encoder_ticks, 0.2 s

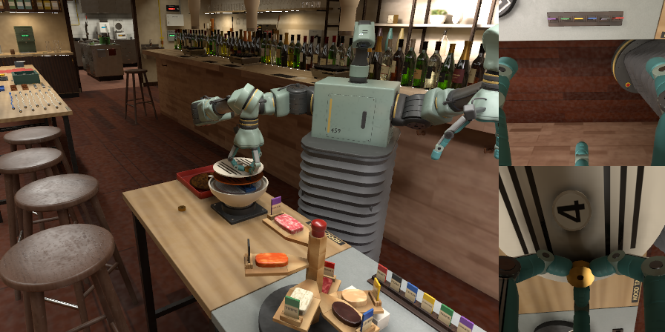R joints 80 51 -64 123 -139 140 84, 407 -242 954, 0 0 -100, -41 91 0, 21, tips 0 -20 132, 16 9 131, -16 9 131. L joints 127 44 -108 70 -119 135 -115, 527 364 1141, 0 0 -100, 0 -100 0, 142, tips 0 82 147, 71 -41 147, -71 -41 147. Torso joints 304. Base. Camera 1375 259 1411, -82 -43 -37, -46 89 0
2963,2626,1322,3448,469,3636,3000,21,0,-20,132,16,9,131,-16,9,131,3490,2550,821,2848,693,3589,735,142,0,82,147,71,-41,147,-71,-41,147,304,0,0,2048

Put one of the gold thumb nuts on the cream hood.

2914,2605,1386,3441,378,3736,3338,6,0,-12,127,7,3,126,-7,1,125,3489,2551,822,2848,693,3588,735,142,0,82,147,71,-41,147,-71,-41,147,304,0,0,2048
